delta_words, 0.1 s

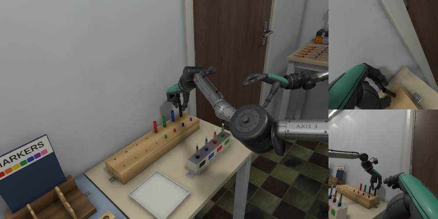R 327 469 855, -78 53 -34, -62 -70 35, 96, tips 15 -12 123, 21 106 124, 4 106 125, -13 107 122, -28 104 102. L 21 510 875, -4 100 5, 55 7 -83, 21, tips 15 -29 124, 23 -65 125, 6 -64 126, -10 -40 66, -22 -39 60. Base. Camera 610, -5 51 86, 100 10 0

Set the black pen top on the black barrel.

R right 0t500500500i500500500r500500500 L right 0 close 5t500496501i500504500m500505500r500500501l500500500 B500500500
